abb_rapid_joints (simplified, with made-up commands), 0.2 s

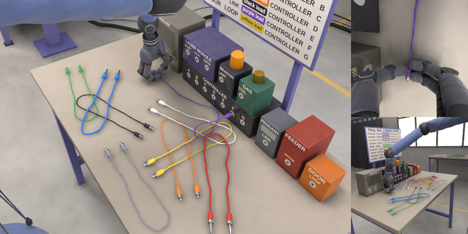R joints 82 25 -114 79 -53 -9 -27, 882 -124 9, 17 6 -98, -97 16 -16, 5, tips 0 -17 159, 15 9 160, -15 12 160. Torso joints 855. Base. Camera 93 -925 874, 53 47 -70, 66 -75 0
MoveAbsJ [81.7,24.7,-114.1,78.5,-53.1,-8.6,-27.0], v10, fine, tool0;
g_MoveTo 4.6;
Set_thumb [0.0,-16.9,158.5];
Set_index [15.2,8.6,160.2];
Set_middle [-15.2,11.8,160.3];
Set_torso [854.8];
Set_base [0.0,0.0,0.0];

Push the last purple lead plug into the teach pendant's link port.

MoveAbsJ [82.8,25.8,-113.3,80.6,-54.6,-8.9,-25.3], v150, fine, tool0;
g_MoveTo 0.0;
Set_thumb [0.0,-13.6,156.8];
Set_index [15.2,5.6,158.2];
Set_middle [-15.2,9.1,158.7];
